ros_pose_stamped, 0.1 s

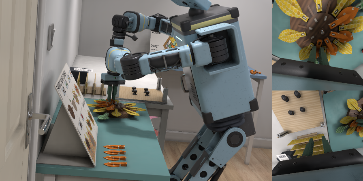R 404 -355 202, 0 0 -100, 1 100 0, 28. L 422 -114 56, 0 -1 -100, 92 39 -1, 12. Base. Camera 513 1969 587, -10 -97 -22, -99 7 11
right_pose: {position: {x: 0.4037, y: -0.3549, z: 0.2023}, orientation: {x: -0.003, y: -1.000, z: 0.000, w: 0.001}}
right_gripper: {position: 0.0285}
left_pose: {position: {x: 0.4223, y: -0.1139, z: 0.0562}, orientation: {x: 0.553, y: 0.833, z: -0.005, w: 0.002}}
left_gripper: {position: 0.0115}
base: {forward: 0.0000, left: 0.0000, turn_left: 0.000}

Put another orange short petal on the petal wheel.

right_pose: {position: {x: 0.4038, y: -0.3549, z: 0.2023}, orientation: {x: -0.003, y: -1.000, z: 0.000, w: 0.001}}
left_pose: {position: {x: 0.4223, y: -0.1139, z: 0.0505}, orientation: {x: 0.553, y: 0.833, z: -0.004, w: 0.003}}
left_gripper: {position: 0.0065}
base: {forward: 0.0000, left: 0.0001, turn_left: 0.000}
